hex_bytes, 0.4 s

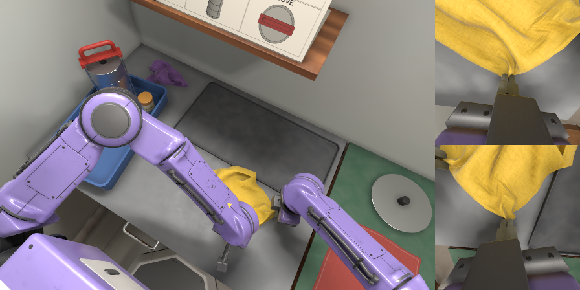R 217 765 160, 0 100 0, 21 0 98, 2. L 67 785 101, 0 100 0, 86 0 -51, 3. Base. Camera 798, 4 89 45, 100 -4 0

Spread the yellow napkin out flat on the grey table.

83B7C474B7FD8028F2FFF82977C71B80D800873FFF800800800
